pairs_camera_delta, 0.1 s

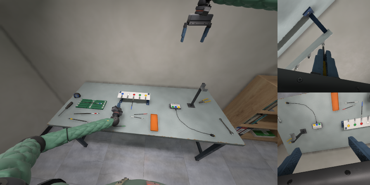R 328 -323 568, 0 74 67, -100 -3 3, 110. L -213 126 1001, 3 -63 78, -57 -65 -50, 5. Camera 881, 0 -74 -67

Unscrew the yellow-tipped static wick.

R: position x=+0 y=+0 z=+1 rotation rx=+0.1 ry=+0.0 rz=+0.0 | L: position x=+0 y=+0 z=+0 rotation rx=-3.1 ry=+20.1 rz=-22.7 grip=-5
